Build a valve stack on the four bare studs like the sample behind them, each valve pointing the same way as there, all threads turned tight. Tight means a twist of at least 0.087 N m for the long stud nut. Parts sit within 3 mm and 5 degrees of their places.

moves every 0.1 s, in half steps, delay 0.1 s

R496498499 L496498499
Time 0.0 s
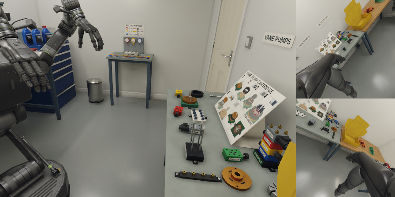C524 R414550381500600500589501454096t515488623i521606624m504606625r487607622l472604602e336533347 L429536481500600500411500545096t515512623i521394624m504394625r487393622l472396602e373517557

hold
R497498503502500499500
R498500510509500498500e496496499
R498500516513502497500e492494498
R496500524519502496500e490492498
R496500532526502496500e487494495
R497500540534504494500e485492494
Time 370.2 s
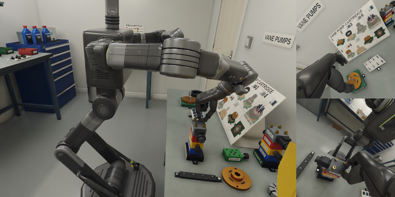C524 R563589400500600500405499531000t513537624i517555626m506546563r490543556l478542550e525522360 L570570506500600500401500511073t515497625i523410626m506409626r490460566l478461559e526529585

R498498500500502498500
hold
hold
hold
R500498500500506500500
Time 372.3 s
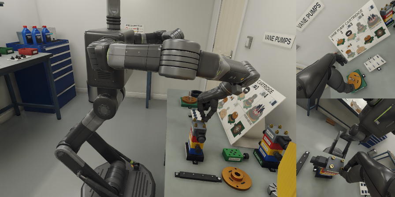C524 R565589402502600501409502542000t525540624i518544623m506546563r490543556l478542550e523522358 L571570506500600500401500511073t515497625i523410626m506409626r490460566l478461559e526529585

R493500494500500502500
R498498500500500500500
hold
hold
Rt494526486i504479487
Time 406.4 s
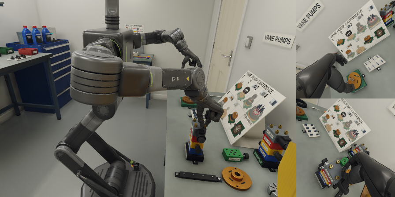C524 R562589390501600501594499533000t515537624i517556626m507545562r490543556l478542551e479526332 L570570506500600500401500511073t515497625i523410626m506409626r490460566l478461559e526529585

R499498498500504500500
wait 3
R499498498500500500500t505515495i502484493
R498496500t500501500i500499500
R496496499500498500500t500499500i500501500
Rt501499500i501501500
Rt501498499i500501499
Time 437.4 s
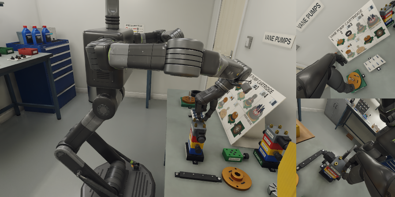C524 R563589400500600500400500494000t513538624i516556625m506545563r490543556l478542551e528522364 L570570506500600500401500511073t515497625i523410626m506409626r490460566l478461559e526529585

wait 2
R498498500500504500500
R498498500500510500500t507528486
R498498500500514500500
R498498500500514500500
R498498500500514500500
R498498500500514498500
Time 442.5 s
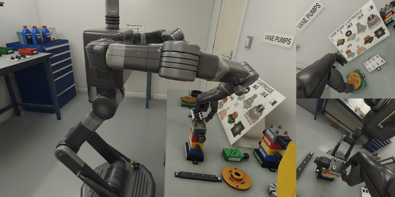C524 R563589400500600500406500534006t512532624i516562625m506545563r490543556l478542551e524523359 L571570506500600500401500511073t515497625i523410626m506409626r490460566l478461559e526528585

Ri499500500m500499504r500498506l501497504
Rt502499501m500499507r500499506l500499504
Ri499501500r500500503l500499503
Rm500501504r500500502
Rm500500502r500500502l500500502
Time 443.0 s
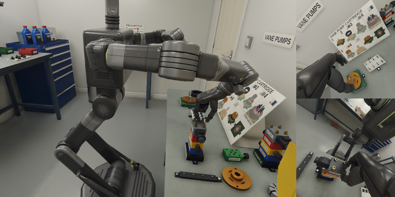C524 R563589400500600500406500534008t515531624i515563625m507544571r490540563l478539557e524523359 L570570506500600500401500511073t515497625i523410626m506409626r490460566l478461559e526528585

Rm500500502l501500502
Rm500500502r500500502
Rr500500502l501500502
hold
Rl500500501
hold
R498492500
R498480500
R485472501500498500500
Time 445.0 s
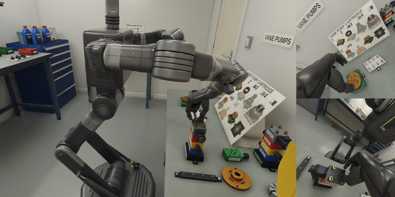C524 R555589401500600500405500532008t515531625i515563625m507544574r490541566l479539560e520522355 L570570506500600500401500511073t515497625i523410626m506409626r490460566l478461559e526529585

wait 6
R498498501t500506500i500496500
R498498501500502500500
R498498501500504500500i500496500
Rt500505500i500496500
R498498500500504500500t500500499i500496500
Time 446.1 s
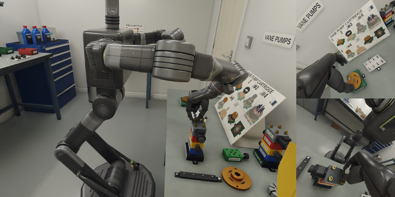C524 R555589401500600500406500533001t515535625i516559625m507544574r490541566l479539560e520522355 L571570506500600500401500511073t515497625i523410626m506409626r490460566l478461559e526529585

Rt500502499i500498500
Rt502513496i502489496m500500499r500500499l500500499
Rt503524491i504479491m500500497r500500497l500500497
Rt504531485i506472485l501500497
Rt504530486i505472485m500500497r500500497
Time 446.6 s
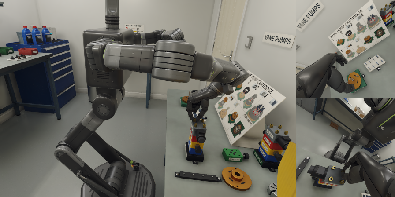C524 R555589401500600500406500534000t515537624i517557625m507544572r490541565l479539558e520522354 L570570506500600500401500511073t515497625i523410626m506409626r490460566l478461559e526529585

R496498499i505471485m500500497r500500497l501501497
Rm500500497
Rt504530486i506472486m500500497r500500497l500500498
Rm500500497r500500497l500500498
hold
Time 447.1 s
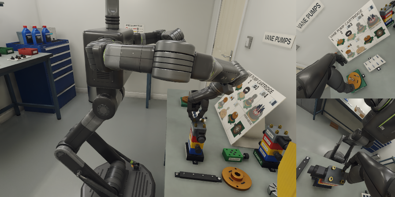C524 R555589401500600500406500534000t515538624i516556625m507544568r490540560l479540554e520522354 L570570506500600500401500511073t515497625i523410626m506409626r490460566l478461559e526529585

R496498499m500500497r500501497l500501498
hold
hold
R496498499498504500500t504531485m500501498r499501499l500501499
R496498499498510500500
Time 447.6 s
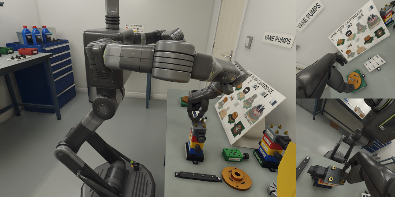C524 R555589401500600500406500534000t515538624i516556625m507544564r491541557l479541552e520522354 L571570506500600500401500511073t515497625i523410626m506409626r490460566l478461559e526529585

R496498499500514500500
R496498499500514500500
R496498499500514500500
R498498500500514500500
R498498500500514500500
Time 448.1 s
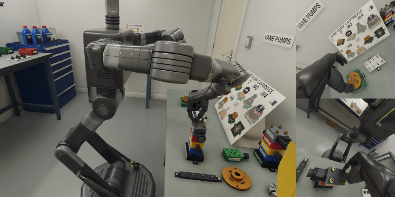C524 R555589401500600499410500544000t514538624i516556625m507545563r490542556l478541551e518523353 L570570506500600500401500511073t515497625i523410626m506409626r490460566l478461559e526529585

R498498500500514498500
R496498499500514498500
R498498500500514500500
R498498500500514500500
R498498501500514500500t508530486r500501499
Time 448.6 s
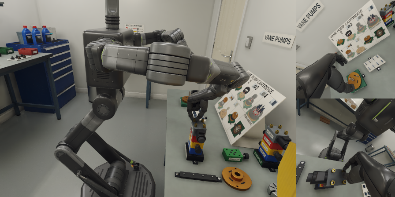C524 R555589401500600499416500554000t512538624i516556625m507545563r490542556l478541551e516523351 L570570505500600500401500511073t515497625i523410626m506409626r490460566l478461559e526529585

Re493494494
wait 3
R498498500t509531486
hold
hold
R498498500500506500500
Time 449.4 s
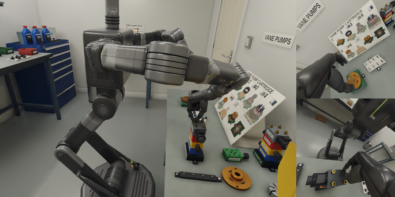C524 R555589401500600500419500558000t512538624i516556625m507545563r490543556l478542551e515523350 L570570506500600500401500511073t515497625i523410626m506409626r490460566l478461559e526529585

R498498500500512500500
R498498500500514498500t510531485i506473486
R498498500500514498500
R498498500500514500500
R498498500500514500500
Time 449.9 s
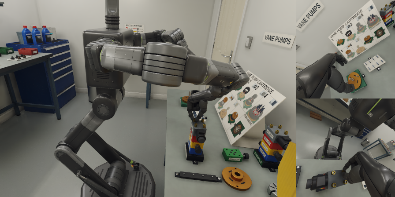C524 R555589401500600500425500566000t512538624i516556625m507545563r490543556l478542551e513523349 L570570505500600500401500511073t515497625i523410626m506409626r490460566l478461559e526529585

hold
hold
Rt512531485
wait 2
R498498501500506500500
R498498501500512500500
R498498500500516500500t513531485
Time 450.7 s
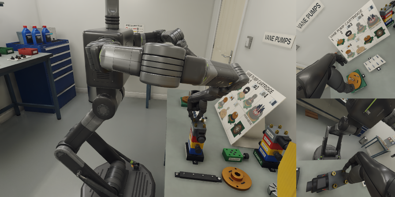C524 R555589401500600500429500570000t512538624i516556625m507545563r490543556l478542551e512523347 L570570506500600500401500511073t515497625i523410626m506409626r490460566l478461559e526529585

R498498500500514500500
R498498500500514500500
R498498500500514498500
hold
Rt515531485i505474487
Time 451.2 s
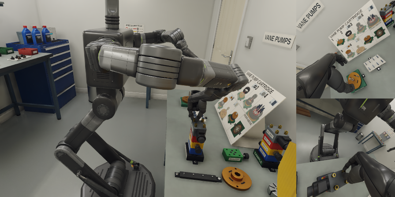C524 R555589401500600500438500578000t511538624i516556625m507545563r490543556l478542551e510524346 L570570506500600500401500511073t515497625i523410626m506409626r490460566l478461559e526529585

hold
hold
hold
R498498500500504500500t516531485i505473486e500494500
R498498500500506500500
hold
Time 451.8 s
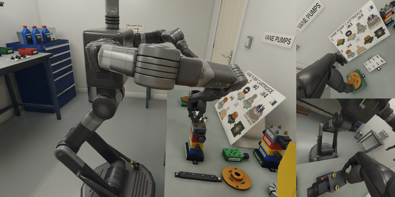C524 R555589401500600500439500579000t512538624i516556625m507545562r490543556l478542551e510523346 L570569505500600500401500511073t515497625i523410626m506409626r490460566l478461559e526528585

Rt516531484i505474487
hold
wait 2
R498498501500502500500t517531484i505473486
R498498501500504500500
hold
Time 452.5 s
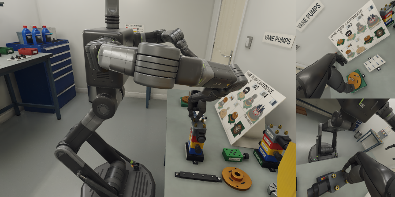C524 R555589401500600500440500580000t512538624i517556625m507545562r490543556l478542551e509523345 L570570506500600500401500511073t515497625i523410626m506409626r490460566l478461559e526528585

R498498500500504500500
hold
hold
hold
R498498500500506500500
R498498500500510500500t517532484i505474487
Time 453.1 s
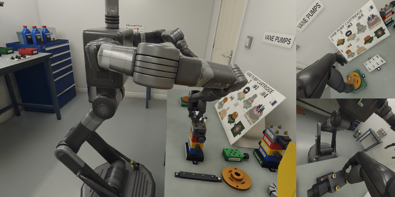C524 R555589401500600500441500581000t513538624i517556625m507545562r490543556l478542551e509523345 L570570505500600500401500511073t515497625i523410626m506409626r490460566l478461559e526528585

R498498500500510500500
hold
hold
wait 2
Rt510517494i502486494
R498498500500500500500t500501500i500499500
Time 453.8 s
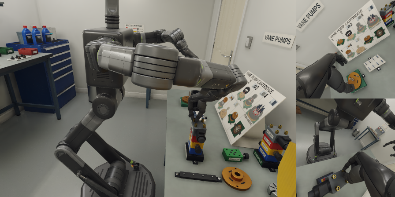C524 R555589401500600500445500584000t512538624i517556625m507545562r490543556l478542551e508523345 L570570506500600500401500511073t515497625i523410626m506409626r490460566l478461559e526528585

Rt500499500i500501500
R498498500t501499500i500501500
Rt502498500i500502500
R498496500500498500500t502498500i500502500
R498488501500492500500t502494500i499505500m500499504r500500503l500500502
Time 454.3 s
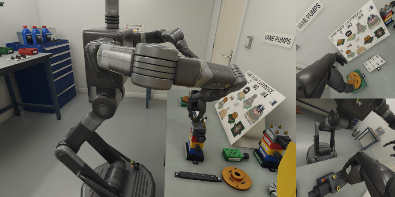C524 R555589401499600500445500583003t512535624i517560626m507545562r490543556l478542551e508523345 L570570505500600500401500511073t515497625i523410626m506409626r490460566l478461559e526528585

R500478498500484500500t502495500r500499503l500499503
R510474486500462500500t502497500m499499508r500498507l501498506
R520476468500442500500i499500500m499500505r500499504e538490532
R530486454500426500500l500500503e551490543
R533496448500424500500m500500502r500500502l500500502e548494542
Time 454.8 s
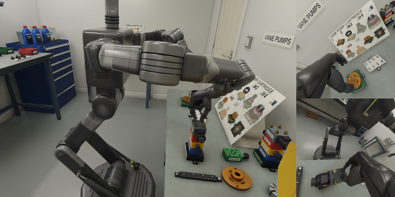C524 R558585396500600500420500560009t515530624i515563626m506544570r490541562l479540557e515522350 L570570506500600500401500511073t515497625i523410626m506409626r490460566l478461559e526529585

R523510462498438500500m500500502
R511522478498458500500t500501500m500500502r500500502
R502524492498476500500m500500502r500500502l500500501
R499516498m500500502
R498508500500496500500m500500502
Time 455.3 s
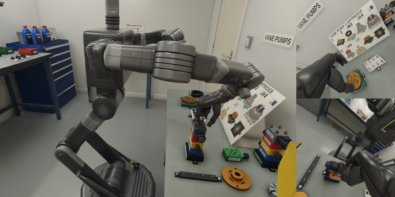C524 R562588391500600500405500530007t515531624i515563626m506543573r490541565l478540559e520523355 L570570505500600500401500511073t515497625i523410626m506409626r490460566l478461559e526529585

Rr500499501
hold
hold
hold
hold
hold
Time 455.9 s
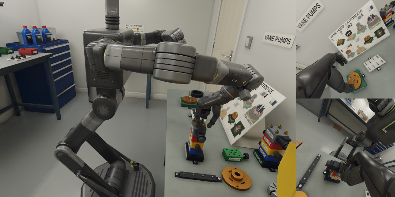C524 R562589390500600500404500530007t515531624i515563626m506543574r490540566l478540559e521523355 L570570506500600500401500511073t515497625i523410626m506409626r490460566l478461559e526529585

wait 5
Rt500505500i501494500
R498498500499500498500
Rt500505500i501494500
Rt500505500i500494500
Rt501505499i501494498
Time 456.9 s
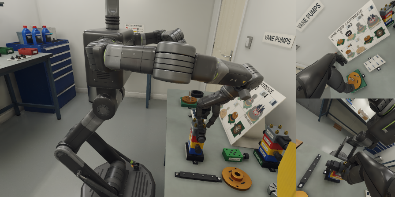C524 R562589390501600499405501530001t515535625i516558626m506544574r490540566l478540559e520523355 L570570506500600500401500511073t515497625i523410626m506409626r490460566l478461559e526529585

Rt502516494i503483493m500500498r500501498l501500499
Rt503527488i505473486m500500497r500500497l501500497
Rt504530486i506470484m500500497r500500497
Rt503530486i506469484m500500497r500500497
Rm500500497r500500497l501501498
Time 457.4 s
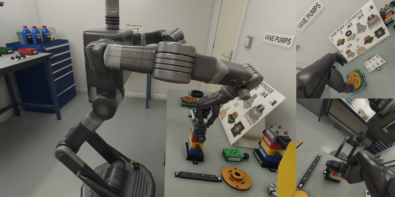C524 R562589390501600499405501530000t515537624i516556626m506544571r490540563l479540556e520523355 L571570506500600500401500511073t515497625i523410626m506409626r490460566l478461559e526529585

Rm500500497r500500497l501501498
Rm500500497r500500497l500500498
Rt504530486m500500497r500500497l500500498
R498496500500502500500
R498496500500508500500m500500497r500501498l500501498
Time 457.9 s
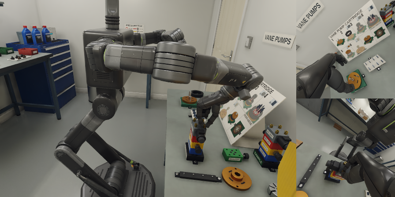C524 R562589390501600499405501530000t515537624i516556626m506544567r490540559l479540553e520523355 L570570506500600500401500511073t515497625i523410626m506409626r490460566l478461559e526529585

R500498500500512500500
R500498500500514500500
R498496500500514498500m500501498r499501499l500501499
R498496500500514498500
R500498502500514500500
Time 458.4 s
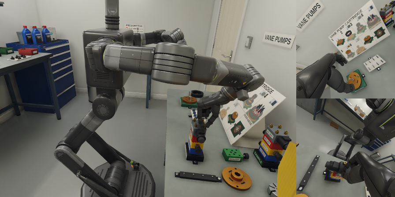C524 R562589390500600499408501539000t513538624i516556626m506545564r490541557l478542551e519524353 L570570505500600500401500511073t515497625i523410626m506409626r490460566l478461559e526529585

R500498502500514500500t506530486r500502499
R500496502500514500500
R498496501500514498500
R500498502500514498500e495496495
R500498502500514498500
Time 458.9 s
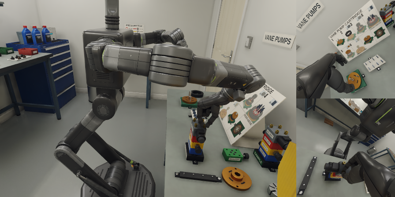C524 R562589390500600499413501550000t512538624i516555626m506545563r490543556l478542551e517524352 L570570505500600500401500511073t515497625i523410626m506409626r490460566l478461559e526529585

R500496502500510500500t508530485
hold
R500498502500502500500
hold
R500496502t510530486i506471484
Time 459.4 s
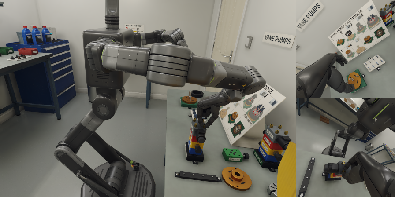C524 R562589390500600499416500555000t512538624i517555626m506545563r490543556l478542551e517524351 L570570505500600500401500511073t515497625i523410626m506409626r490460566l478461559e526529585

hold
hold
R500498502500502498500
R500496502500504498500
hold
